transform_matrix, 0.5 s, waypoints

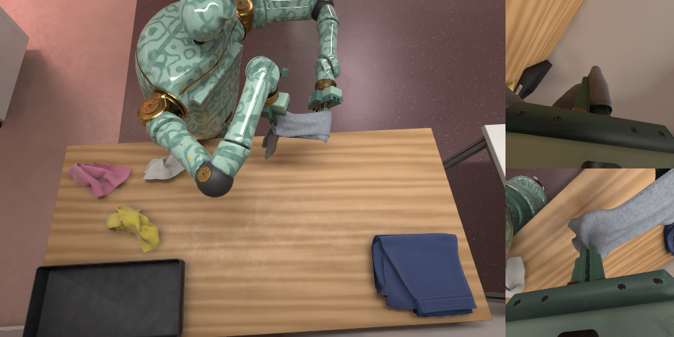R 386 -63 323, 22 4 -98, 96 15 22, 3. L 528 6 298, 37 -91 -18, 54 5 84, 3. Base. Camera 559 -502 1108, -18 31 -93, 87 49 0
right matrix: -0.151 0.964 0.217 0.386 0.988 0.147 0.036 -0.063 0.003 0.220 -0.976 0.323; gripper: 0.003
left matrix: 0.756 0.539 0.373 0.528 0.410 0.054 -0.910 0.006 -0.511 0.841 -0.180 0.298; gripper: 0.003
base: 0.000 0.000 0.000

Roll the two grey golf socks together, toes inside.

right matrix: -0.153 0.964 0.216 0.399 0.988 0.149 0.036 -0.058 0.003 0.219 -0.976 0.327; gripper: 0.000
left matrix: 0.196 0.906 0.374 0.529 0.265 0.318 -0.910 0.006 -0.944 0.278 -0.177 0.297; gripper: 0.000
